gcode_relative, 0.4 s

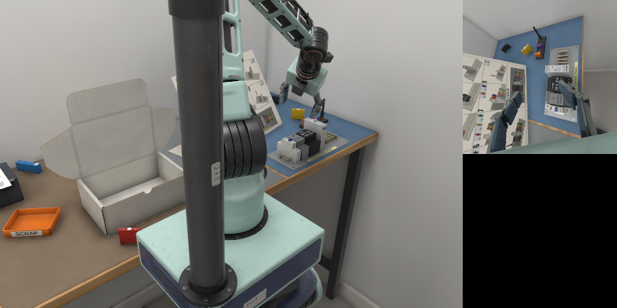R 288 -499 171, 44 -41 -80, -89 -35 -31, 90. Base. Camera -419 376 617, 67 -56 -49, -65 -76 0

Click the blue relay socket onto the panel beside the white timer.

G91 G1 X38.4 Y96.3 Z63.3 A6.8 B-8.8 C19.9 S72.6
